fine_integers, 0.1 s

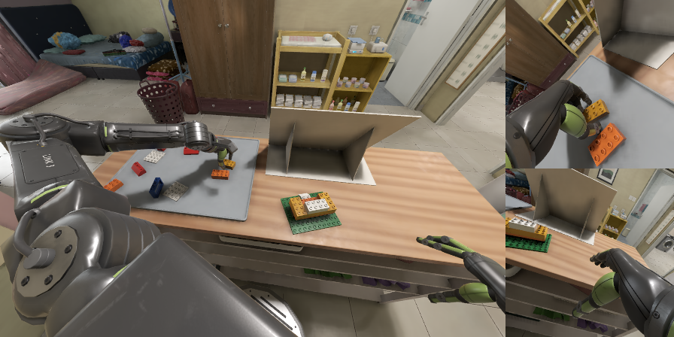R 391 -241 72, 15 39 -91, 91 31 29, 96, tips 15 -12 123, 21 106 124, 4 106 125, -13 107 122, -28 104 102. L 434 398 33, 1 0 -100, -98 -20 -1, 25, tips 16 -19 124, 16 -74 125, 6 -43 74, -10 -41 66, -21 -39 60. Base. Head 33 47. Camera 87 44 510, 57 38 -73, 55 -84 0
39091,-24085,7221,-16757,-24682,-6335,9600,1495,-1204,12306,2111,10566,12423,395,10634,12532,-1254,10671,12162,-2815,10437,10222,43354,39752,3257,-24281,19753,-144,2519,1551,-1864,12422,1552,-7426,12519,607,-4341,7390,-980,-4059,6563,-2108,-3871,5979,0,0,0,5821,8186

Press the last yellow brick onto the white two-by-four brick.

39096,-24082,7219,-16751,-24676,-6361,9600,1492,-1200,12307,2112,10562,12425,393,10631,12533,-1256,10666,12164,-2816,10434,10224,43275,39726,3082,-24280,19756,-143,923,1545,-2951,12419,1552,-6326,12519,607,-4369,7331,-974,-4061,6508,-2082,-3865,5985,-4,3,-1,5816,8186
